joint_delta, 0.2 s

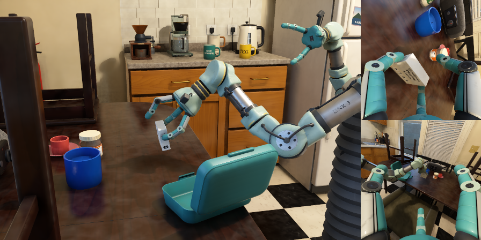R joints 36 27 3 133 -111 89 -105, 417 -94 360, 28 96 -7, 90 -29 -34, 142, tips 0 -82 147, 71 41 147, -71 41 147. L joints 42 22 -9 91 26 -112 -99, 658 445 135, 56 54 -63, 40 50 77, 78, tips 0 44 147, 43 -23 147, -43 -23 147. Torso joints 304. Camera 55 1215 464, 54 -79 -30, -83 -56 0

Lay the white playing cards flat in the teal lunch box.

L478445616587527301550485t500500500i477505496m522505496
